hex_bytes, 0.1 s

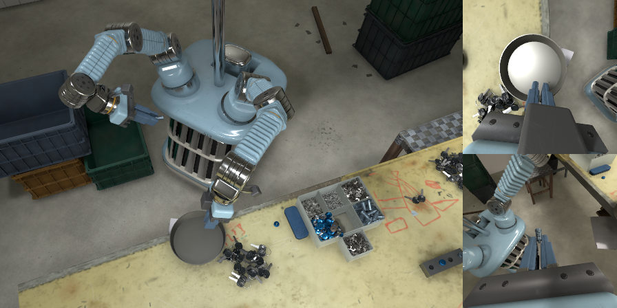R -219 901 680, 73 67 12, 16 -1 -99, 11. L -45 975 390, -29 94 -18, -12 16 98, 9. Camera 1028, 1 85 53, 100 -1 0

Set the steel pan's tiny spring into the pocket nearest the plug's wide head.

800800800800800800E9C80180981283B7BB685F0C
